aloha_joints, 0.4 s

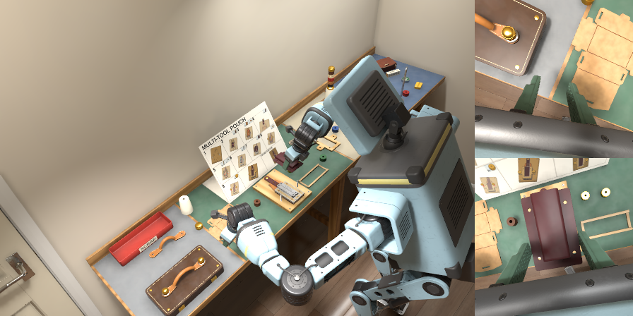R joints 126 4 -85 95 -102 99 100, 494 44 1012, 36 -7 -93, -20 -98 0, 72. L joints 99 76 -67 104 -103 77 28, 531 453 931, 35 0 -94, 0 -100 0, 41. Torso joints 392. Base. Camera -138 1104 2213, 48 -55 -68, -81 -58 -11
[1.721, 1.321, -1.166, 1.823, -1.803, 1.351, 0.497, 0.37, 2.207, 0.077, -1.486, 1.659, -1.785, 1.726, 1.751, 0.65, 0.392, 0.000, 0.000, 0.000]

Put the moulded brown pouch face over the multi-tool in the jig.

[1.722, 1.320, -1.166, 1.823, -1.804, 1.352, 0.498, 0.37, 2.207, 0.079, -1.486, 1.660, -1.785, 1.726, 1.751, 0.61, 0.392, -0.006, 0.034, 0.019]
